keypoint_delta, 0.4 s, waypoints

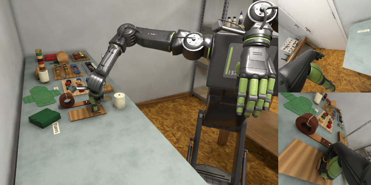R -224 537 867, 0 100 1, -31 -1 95, 13, tips 17 27 106, 17 66 107, 6 43 74, -10 40 66, -21 39 59. L 268 251 458, 0 100 0, 32 0 95, 96, tips 15 12 123, 21 -106 124, 4 -106 125, -13 -107 122, -28 -104 102. Base. Camera 1400, 0 45 89, 100 -1 0

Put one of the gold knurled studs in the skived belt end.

R499500499499500507503500494t500504500i501493500m500500500r500500500l500500500 L500500500499500500499500500 B500500500
